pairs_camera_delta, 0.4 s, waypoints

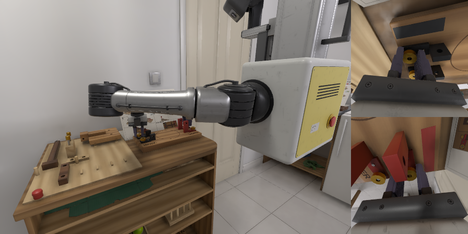R 75 42 1013, 2 97 26, -48 -22 85, 27. L -198 89 861, 2 97 26, 99 -6 14, 25. Base. Camera 367, -2 -97 -26

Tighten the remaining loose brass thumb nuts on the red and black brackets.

R: position x=+0 y=-1 z=+0 rotation rx=+0.0 ry=+0.4 rz=+0.1 grip=+15 | L: position x=+0 y=-1 z=+0 rotation rx=+0.0 ry=+0.7 rz=+0.2 grip=+15 | base forward=+0 left=+0 turn_left=+0.0
